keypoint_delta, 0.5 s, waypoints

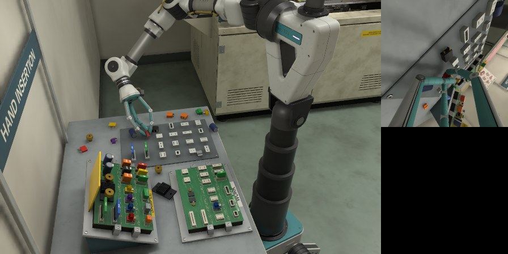R -183 869 1086, 42 64 -64, 35 -77 -54, 18, tips 0 24 184, 10 5 200, -10 5 201. Base. Camera 892, 0 61 79, 100 1 0

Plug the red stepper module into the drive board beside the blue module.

R495461492489510511482537523t500500500i492499498m508498498
